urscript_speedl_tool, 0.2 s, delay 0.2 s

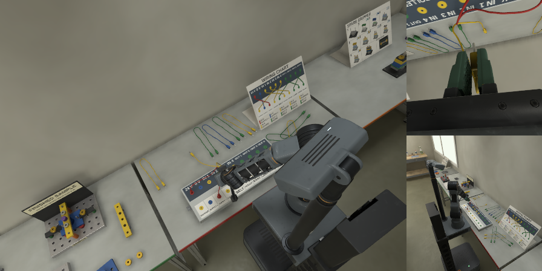R -56 1061 525, -31 82 48, -87 -4 -49, 12. Base. Camera 1287, -11 81 58, 99 13 0

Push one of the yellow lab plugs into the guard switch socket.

speedl(in_tool([0.000, 0.000, 0.000, 0.00, 0.00, 0.00]), a=5)
rq_move(255)
set_base([-0.005, 0.000, 0.00])
